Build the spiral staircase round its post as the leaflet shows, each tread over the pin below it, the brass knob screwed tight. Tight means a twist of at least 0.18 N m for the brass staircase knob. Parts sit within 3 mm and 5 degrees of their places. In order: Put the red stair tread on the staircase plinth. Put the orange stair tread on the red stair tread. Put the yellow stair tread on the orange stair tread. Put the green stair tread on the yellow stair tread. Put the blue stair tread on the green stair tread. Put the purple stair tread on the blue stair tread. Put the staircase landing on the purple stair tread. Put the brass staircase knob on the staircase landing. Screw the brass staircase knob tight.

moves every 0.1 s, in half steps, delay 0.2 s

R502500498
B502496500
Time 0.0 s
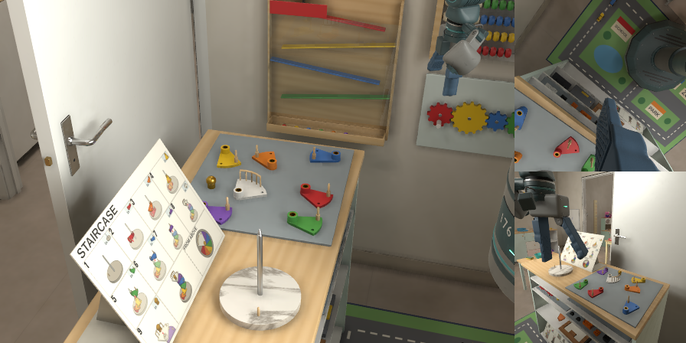C534 R618686606500600500516500401090e638546552

B507486500
B513474500
B519462500
R498504502 B524453500
B526449500
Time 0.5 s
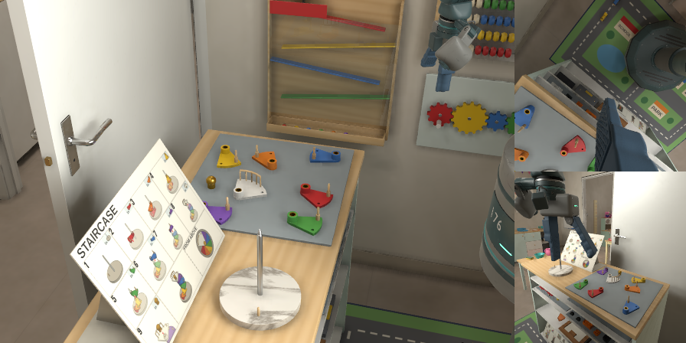C534 R614685612500600500516500401090e634546557

B526448500
B525451500
B522457500
B516467500
B510480500
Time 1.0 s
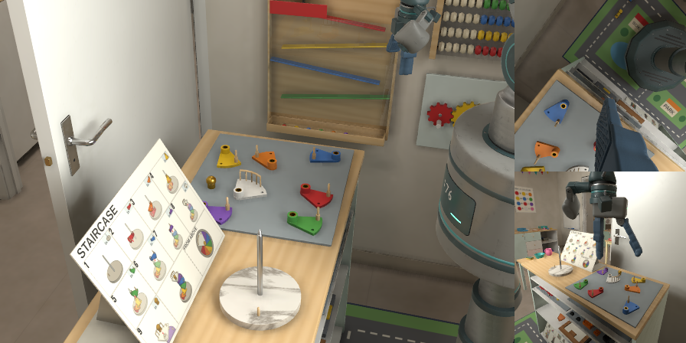C534 R596686637500600500516500401090e617546581

hold
hold
hold
hold
R489516493502496500497
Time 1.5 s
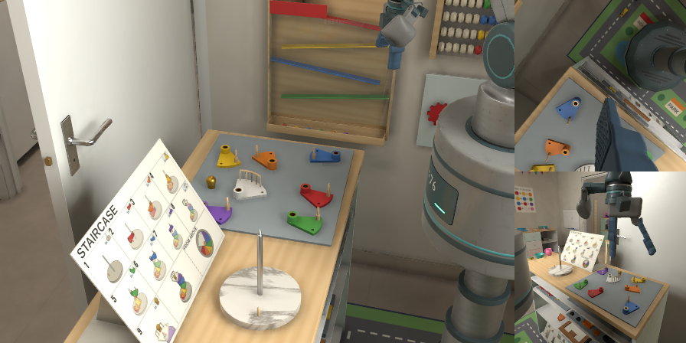C534 R591685643500600500516500401090e611545589

R476532480506490502491
R461552467512484505500
R447566459517480507493
R438576455521478510500
R438576455523478514493
